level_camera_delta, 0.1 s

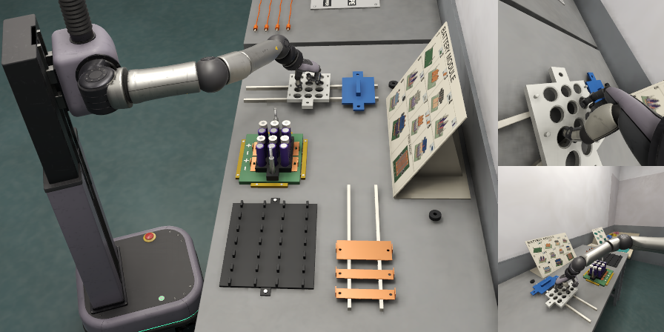R 69 1227 1709, 0 100 -1, 94 0 35, 27, tips 13 12 105, 12 67 105, 6 37 54, -8 34 49. Base. Camera 1263, -6 67 74, 100 9 0

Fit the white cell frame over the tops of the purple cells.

R497448492500500500485t501515498i501485498m500500499r500501499 B500500500
